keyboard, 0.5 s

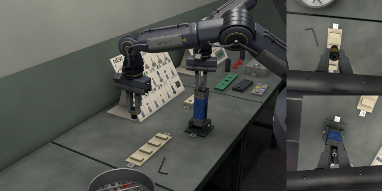R 214 522 1240, 0 100 -1, -97 0 24, 14. L -38 512 1030, 0 100 0, -83 0 55, 18. Base. Camera 721, -1 41 91, 100 2 0

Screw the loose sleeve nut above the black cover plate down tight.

R> d2 r1 q16 x14 L> x6
